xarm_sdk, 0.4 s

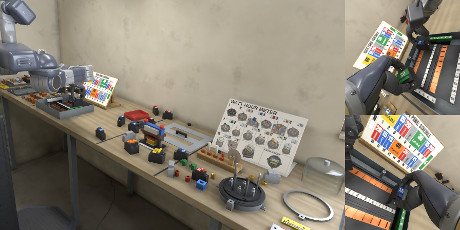R 506 219 93, 0 1 -100, 100 -3 0, 39, tips 15 17 124, 24 70 125, 6 71 125, -10 43 56, -22 42 51. L 481 401 151, 1 0 -100, -76 65 -1, 39, tips 15 -19 124, 24 -73 125, 6 -73 125, -10 -43 56, -22 -42 51. Base. Camera -471 -1333 658, 76 56 -34, 62 -78 9
right.set_servo_cartesian([506.5, 219.2, 93.4, -179.9, -0.5, 88.1])
right.set_gripper_position(342)
right.move_thumb(14.7, 16.9, 124.3)
right.move_index(24.1, 70.3, 125.4)
right.move_middle(6.0, 70.8, 125.0)
right.move_ring(-10.0, 42.6, 56.1)
right.move_little(-21.7, 41.5, 51.4)
left.set_servo_cartesian([481.0, 400.5, 151.4, -179.7, 0.2, -130.3])
left.set_gripper_position(343)
left.move_thumb(15.4, -19.4, 124.1)
left.move_index(23.8, -73.1, 125.2)
left.move_middle(6.0, -73.3, 125.3)
left.move_ring(-9.8, -42.9, 55.8)
left.move_little(-22.0, -42.1, 50.7)
base.move(0.0, 0.0, 0.0)

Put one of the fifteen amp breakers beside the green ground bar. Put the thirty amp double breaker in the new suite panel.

right.set_servo_cartesian([505.6, 220.1, 69.2, -180.0, -0.5, 88.2])
right.set_gripper_position(211)
right.move_thumb(16.8, 38.8, 120.2)
right.move_index(22.7, 60.1, 123.4)
right.move_middle(6.3, 61.2, 122.0)
right.move_ring(-10.4, 42.1, 56.5)
right.move_little(-21.1, 40.7, 52.2)
left.set_servo_cartesian([480.9, 400.4, 152.2, -179.7, 0.2, -130.3])
left.set_gripper_position(211)
left.move_thumb(16.9, -39.0, 119.5)
left.move_index(22.7, -62.5, 123.1)
left.move_middle(5.6, -63.6, 122.7)
left.move_ring(-9.9, -43.2, 55.8)
left.move_little(-21.3, -41.3, 51.4)
base.move(0.0, -0.2, 0.0)
